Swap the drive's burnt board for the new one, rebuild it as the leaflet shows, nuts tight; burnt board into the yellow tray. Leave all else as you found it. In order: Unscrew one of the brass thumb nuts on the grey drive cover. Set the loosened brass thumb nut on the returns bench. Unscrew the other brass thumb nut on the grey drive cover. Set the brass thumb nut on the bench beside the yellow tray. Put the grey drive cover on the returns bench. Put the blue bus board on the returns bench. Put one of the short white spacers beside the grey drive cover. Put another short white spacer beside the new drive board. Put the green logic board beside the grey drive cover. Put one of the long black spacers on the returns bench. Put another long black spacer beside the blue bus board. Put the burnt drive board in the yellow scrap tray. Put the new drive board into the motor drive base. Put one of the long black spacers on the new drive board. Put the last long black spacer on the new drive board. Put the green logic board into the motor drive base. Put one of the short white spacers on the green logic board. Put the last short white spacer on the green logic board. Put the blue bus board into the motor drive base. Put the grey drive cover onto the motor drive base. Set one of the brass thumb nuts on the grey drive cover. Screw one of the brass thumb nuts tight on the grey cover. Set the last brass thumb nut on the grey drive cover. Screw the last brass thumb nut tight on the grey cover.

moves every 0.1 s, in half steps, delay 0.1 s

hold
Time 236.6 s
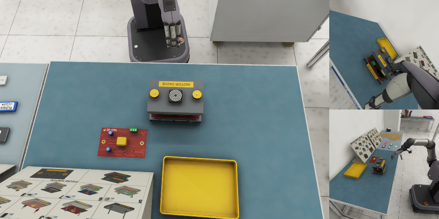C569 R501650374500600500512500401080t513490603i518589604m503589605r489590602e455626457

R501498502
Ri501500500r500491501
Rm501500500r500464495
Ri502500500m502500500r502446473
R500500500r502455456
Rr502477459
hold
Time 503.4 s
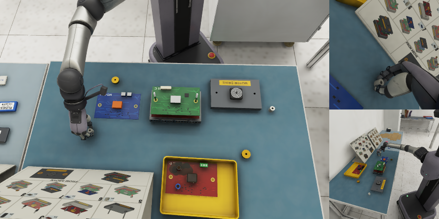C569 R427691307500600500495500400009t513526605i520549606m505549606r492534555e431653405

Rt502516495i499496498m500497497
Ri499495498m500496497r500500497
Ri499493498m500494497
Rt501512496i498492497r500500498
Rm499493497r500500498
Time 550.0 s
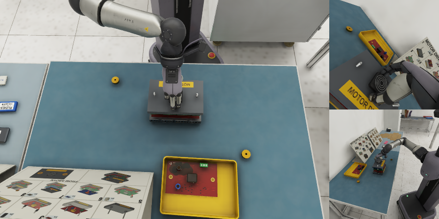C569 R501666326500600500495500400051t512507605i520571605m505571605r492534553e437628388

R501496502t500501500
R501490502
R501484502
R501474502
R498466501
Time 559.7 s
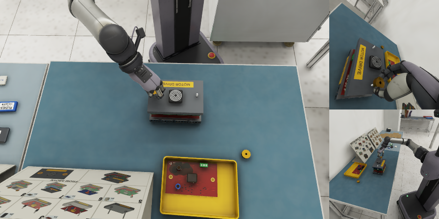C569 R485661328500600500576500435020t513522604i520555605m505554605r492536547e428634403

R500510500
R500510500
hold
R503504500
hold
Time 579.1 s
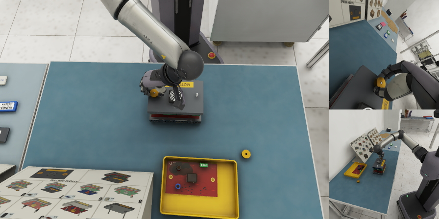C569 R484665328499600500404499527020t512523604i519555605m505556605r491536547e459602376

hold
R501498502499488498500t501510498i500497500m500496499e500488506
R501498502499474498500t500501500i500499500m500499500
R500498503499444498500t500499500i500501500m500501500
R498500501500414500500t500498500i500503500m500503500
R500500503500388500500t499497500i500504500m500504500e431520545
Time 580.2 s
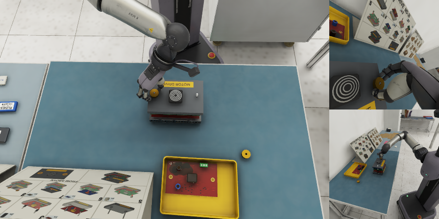C569 R484665329500600500423501437031t512517604i520560605m505561605r491536547e442608387

R506500500498406501500i500501500r500499503e456712538
R501500502498394501500t501500501m500501500r500498505e471680555
R494500502498380501500i500501500r500498506e476628569
R491498502498372501500i500501500r500499505e477578571
R491496502497366503500
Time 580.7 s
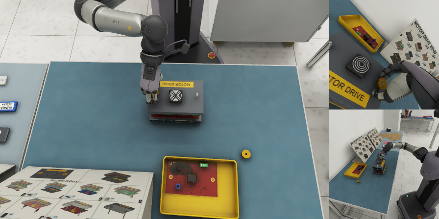C569 R485665329501600501485501401032t512517605i520561605m505562605r492534552e433644395

R494496500496364501500r500500502
R499496498497362500500
R499498498497360500500r500500501
R502496499499360498500
R502496499497360497500
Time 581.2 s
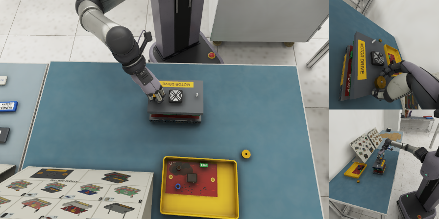C569 R484665329499600501572502431032t513517605i520562605m505562605r492534555e431650402

R503496500497360497500
R503496500497360497500
R503496500499362498500
R502496499500364497500
R502496499500374497500
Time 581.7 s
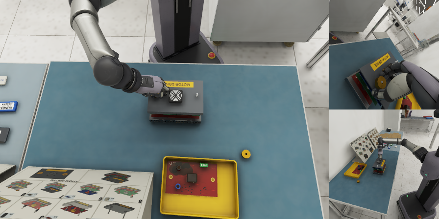C569 R484665329499600500598501522032t513517605i520562605m505562605r491534555e435632390

R504496499500390497500
R506496500500424497500
hold
hold
hold
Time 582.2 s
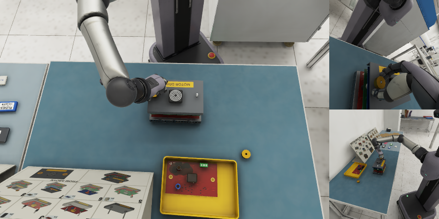C569 R484665328500600500569500573032t513517605i520562605m505562605r491534555e447617379

hold
hold
Rt500506500i500496500m500495500
hold
Rt500506500i500496500m500495500
Rt500506500i500496500m500494500
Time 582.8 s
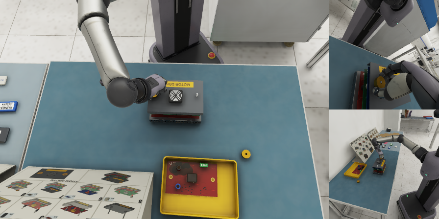C569 R484665328500600500568500574025t513521605i520558605m505558605r491534555e447617378

Rt500500499i500496500
Rt500502499i500499500m500499499
Rt501509497i500498499m500497498
Rt501516496i499495499m500494497r500500498
Rt502520494i499492498m500491497
Rt502518495r500500497
R501498502500504500500
R500498503500514500500r500500498
R500498503498538501500r500500498
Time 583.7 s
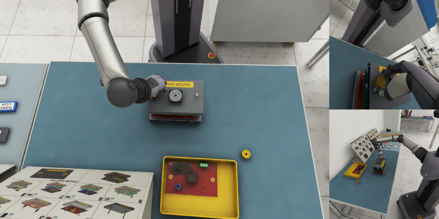C569 R484665328500600500569500573020t512523604i520556605m505556605r492534552e447617379

R500498503498570501500t503517495r500500498
R500498503498600501500
R500500503499620498500r500500498
R503500503500632497500e437630577
R504500502500638497500
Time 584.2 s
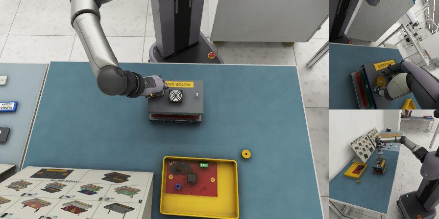C569 R484665328499600500595501533020t511524604i520557605m505556606r492534550e437626387

R501498502499640498500t504517495r500501498
R501498502499642498500
R501498502499642498500
R501498502497642497500
R503498500496642498500t504517495r500501499
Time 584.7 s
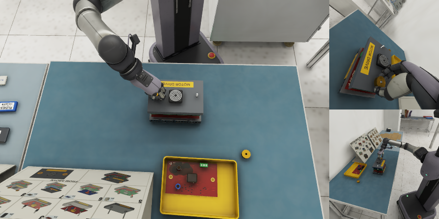C569 R484665329499600501574502433019t512523604i520556605m505555605r492535547e430648402

R503498500497640500500
R503498500497640500500
R502498499497640500500
R502498499497642500500
R502500499496642501500
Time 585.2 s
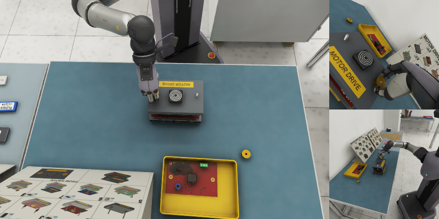C569 R484665329500600502486502401019t512523604i520556605m505555605r491536547e431639396

R502498499497642503500
R502498499497642503500e570382417
R503500497498640504500
R502500499498640504500e592384435
R500500497501634504500e597386449
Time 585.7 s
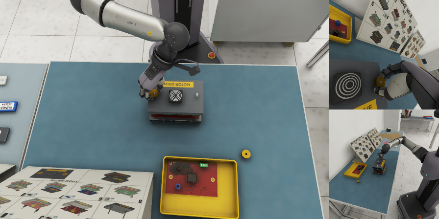C569 R485665329502600501415502448019t512523604i520556605m505555605r491536547e441622383

R499498498500624503500e596394464
R499498498500598503500e576422478
R499498498497560503500
R499498498498530501500t505518494
hold
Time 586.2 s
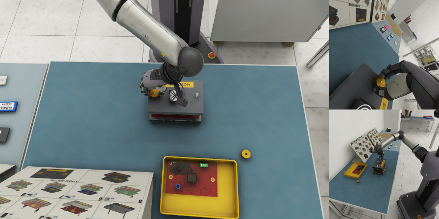C569 R485665329500600500403500523019t512523604i520556605m505555605r491536547e458603376

hold
hold
R501498502500500500500
hold
hold
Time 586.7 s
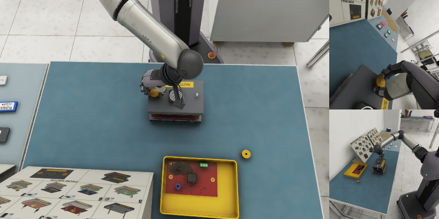C569 R485665329500600500404500526019t513523604i520556605m505555605r491536547e458603376

R500498500
R501498502
hold
hold
hold
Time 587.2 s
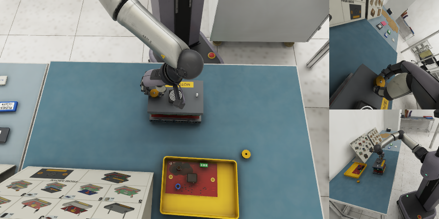C569 R485665329501600500404501526019t514523604i520556605m505555605r491536547e458603376

Rt502517495i499492498
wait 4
R499498498498490501500t501510498i499495499m500496499e501492504
R497498497498474501500t500501500i500499500m500499500
R497498497500444500500t500499500i500501500m500501500
R497500497500416500500t500498500i500503500m500503500
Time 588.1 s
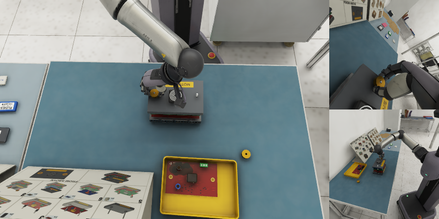C569 R485665329500600500402500519021t513522605i520557605m505555605r491536547e457602377

R499500498500390500500t500497500i500504500m500504500e431522542
R501500502500376500500t500496500i500505500m500506500r500499502
R503498503498380501500t499496499i500503500r500499504
R505498503498392501500m500503500r500498505e409616548
R507498502498400501500t498499499r500498505
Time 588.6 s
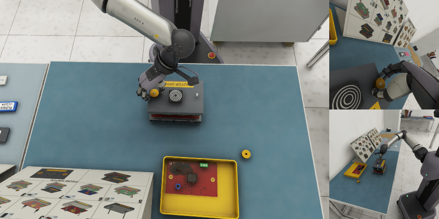C569 R484665328501600500416501446033t514516605i520562605m505562605r492535549e441611387

R508500501498398501500t499500500r500499505e444720539
R506500500498392501500t500501500e464704550
R498500501498384501500e475654565
R491500502498376501500e477602574
R491498502498368501500r500500501
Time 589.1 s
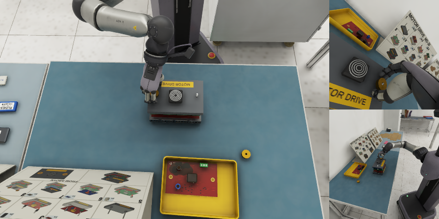C569 R486665329501600501477501403033t513516604i520562605m505562605r492533555e432646397

R493496501497364503500
R497496500496362501500
R499498498497360500500e496490501
R502498499499360498500
R502496499497360497500
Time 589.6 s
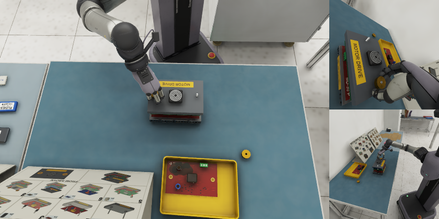C569 R484665329499600501559502419033t513516604i520562605m505562605r492533556e431651402

R503496500497360497500
R503496500497360497500
R501496502499362498500
R500496500499362498500
R502494499500368497500
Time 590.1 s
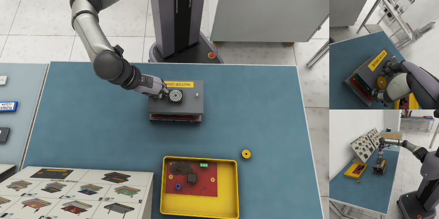C569 R484666329499600500599501514033t513516604i520562605m505562605r492533556e436629388

R504496499500380497500
R506496500500410497500
R506498500500446497500
hold
R501498502
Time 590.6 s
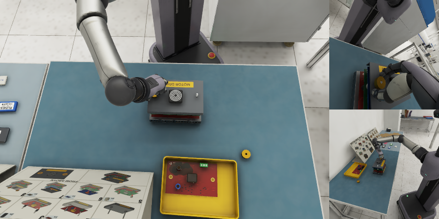C569 R484665329500600500570500571033t513516604i520562605m505562605r492533556e447617379

hold
hold
Rt500504500i500495500m500495500
hold
Rt500504500i500495500m500495500
Rt500504500i500494500m500494500
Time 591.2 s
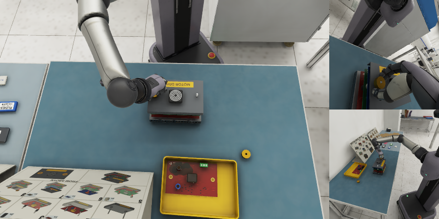C569 R484665328500600500567500574027t513519604i520559605m505559606r492533556e447617378

Ri500499500m500499500
Rt500503500
Ri499496499m500497499
Rt500509498i499492498m500493497r500500498
Rt501514496i498489497m500489496
Rt501515495r500500497
R500498500500502500500t501516495i499489497
R500498500498512501500i499489497r500500498
R500498500498528501500t501515496m499490497r500500498
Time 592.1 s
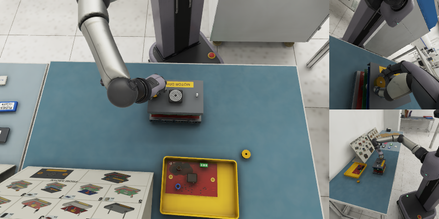C569 R485665329500600500568500574020t513523604i520556605m506556605r492533553e447617378

R498498501498558501500r500500498
R498498501500588500500
R501500502500612500500t503515496r500500498
R501500502499628498500
R503500500499636498500e448636578
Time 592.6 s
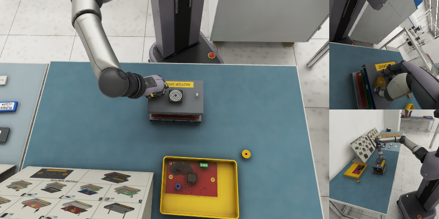C569 R484665329499600500592501539019t511524604i521555606m505556606r492533550e439624386

R502500499500640497500r500501498
R500498500500642497500
R500498500499642498500
R500498500497642500500
R500498500496642498500r500501499e494528529
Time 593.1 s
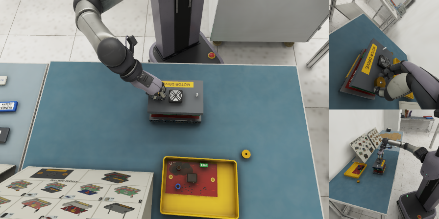C569 R485665329499600501585502448019t512523604i521555605m504555606r492534548e431646399

R500500500496642498500
R500498500496642498500
R501498502496642498500
R501498502497640500500
R501500502497640500500
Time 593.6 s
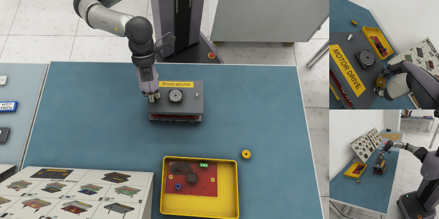C569 R484665329500600501493501400019t513523604i521555605m504554605r492535547e431642397

R501500502498640501500
R500498500497640503500
R501498502497640503500e580378421
R503500500498640504500e589382432
R501500502500638503500e598384445
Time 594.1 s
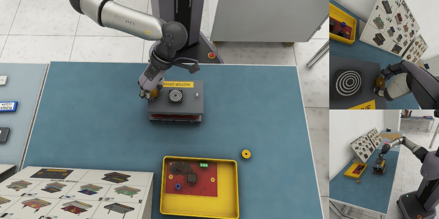C569 R484665329501600501419501442019t513523604i521555605m504554605r492535547e440622384

R501498502498628501500e599392461
R500498500498610501500e588410476
R500498500497574500500t503516495i497490497m501493497r500501500
hold
hold
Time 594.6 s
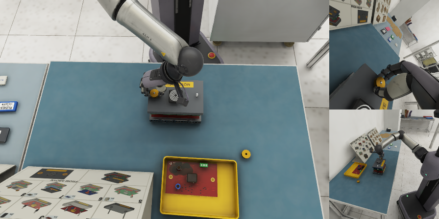C569 R484665329500600500402500520019t513522604i521555605m505554605r491536547e458603376

hold
hold
R502498499500498500500i499491497
R502498499500488500500t502508498i499496499m500497499e504488505
R502498499500474500500t500499500i500501500m500501500e502480511
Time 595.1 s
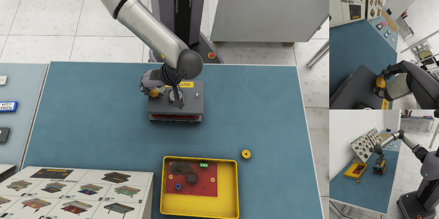C569 R484665329500600500404500526020t512522604i520555605m506554605r491536547e459601376

R502498499500444500500t500498500i500502500m500502500
R502500499500414500500t500497500i500503500m500503500
R500500500500388500500t500497500i500503500m500503500e429520544
R501498502500376500500t500495500i500505500m500506500r500499502e409546551
R503498503498386501500m500505500r500499504
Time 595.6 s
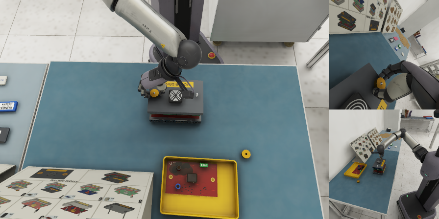C569 R484665328500600500403500477028t512518604i520559606m506558606r491536547e450601383

R505498503498404501500r500499504e414592541
R507500502498418501500t500501500r500499505
R508500501500422500500r500499504
R506500500500412500500r500499504e453708534
R501498502500402500500e470686548
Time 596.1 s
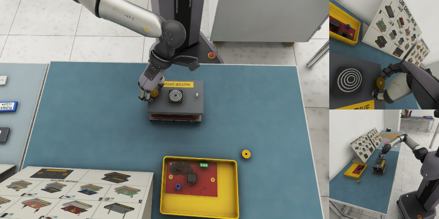C569 R485665328501600500438501421033t512516604i520562605m506562606r492534553e435630390

R494500502498388501500e474642568
R491498502498378501500e476586572
R491498502497368503500
R494496500496364501500
R497496500497362500500
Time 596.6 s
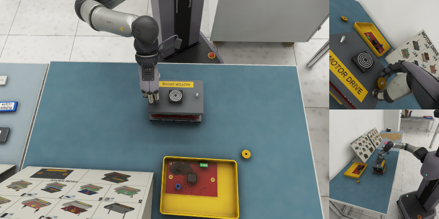C569 R485666329500600502507502400033t512516604i520562605m506562606r492534555e431648400

R499498498497362500500
R500498500497360500500
R502496499497360497500
R502496499497360497500
R503496500499360498500
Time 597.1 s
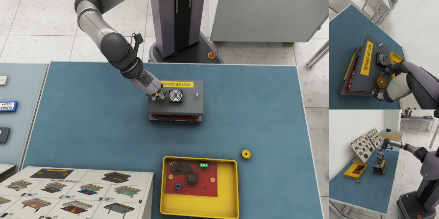C569 R484666329499600501587502450033t512516604i520562605m506562605r492534555e431647399

R503496500499360498500
R503496500500362497500
R502496499500370497500
R504496499500382497500
R506496500500414497500
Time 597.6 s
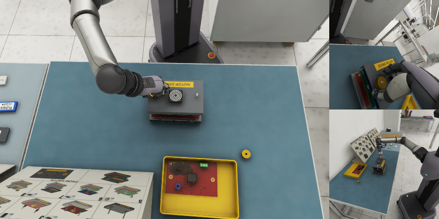C569 R484666329499600500590501543033t512516604i520562605m506562605r492534555e439623385

R506498500500450497500
hold
hold
hold
hold
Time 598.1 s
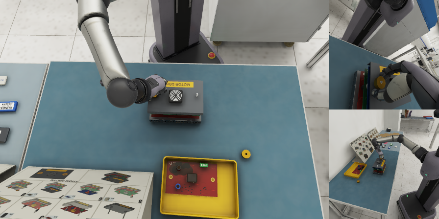C569 R484665328500600500568500574033t512516604i520562605m506562605r492534555e447617378

Rt500505500i500495500m500495500
hold
Ri500495500m500494500
Rt500504500i500494500m500494500
Rt500504500i500499500m500494500
Rt500502499i500498499m500498499
Rt501508498i499496499m500496498r500500499
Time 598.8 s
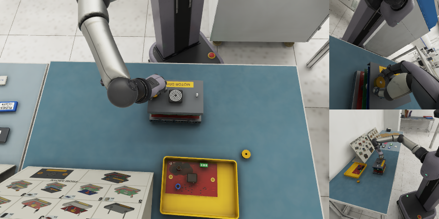C569 R485665329500600500568500574022t512521605i520557606m506556606r492534555e447616378

Rt501515496i499492498m499493497r500500497
R500498503500502500500t502517495i499491497m499491496
R500498503500512500500i499490497m499490496
R501498502498530501500r500500498
R500498500498560501500t502516495r500500498
R500498500500590500500r500500498
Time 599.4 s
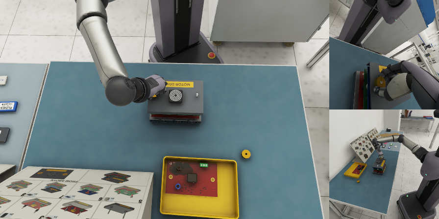C569 R484665329500600500574500567020t513523604i520555605m505556605r492534552e446617379

R498498501500614500500
R501500502499628498500r500500498e431624576
R503498500499636498500
R500498500499640498500
R500498500499642498500r500501498
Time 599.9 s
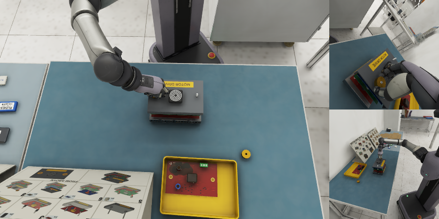C569 R484666329499600500600501492019t512523604i520555605m505556605r492534549e434635392

R500498500497642497500
R500498500497642497500
R500498500497642497500e494522527
R500498500499640498500r500501499
R500498500499640498500
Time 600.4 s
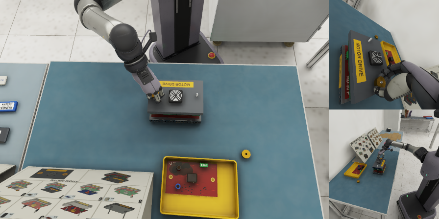C569 R484666329499600501539501408019t513523604i520555605m505556605r492535547e430648403

R500498500497640500500
R500498500497640500500
R502498499497640500500
R502498499497640500500
R500498500496642501500
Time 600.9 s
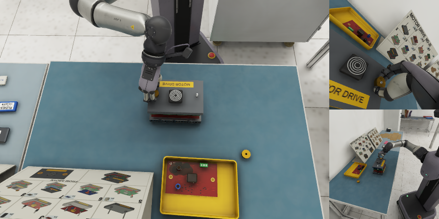C569 R484666329501600502454502411019t513523604i520555605m505555605r492536546e432636394

R500498500497640503500e576390423
R501498502498640504500t500517495e589386432
R501498502500636503500e594388446
R501498502498626501500e595396462
R500498500498606501500e582414475
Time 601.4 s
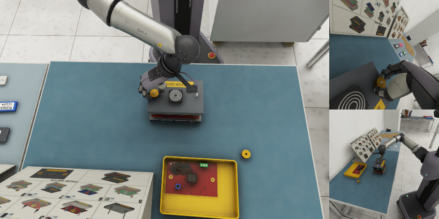C569 R485666329500600501401501487019t512523604i520554605m505555605r492536546e448613379

R500496500498570501500
hold
R501498502498514501500
hold
hold
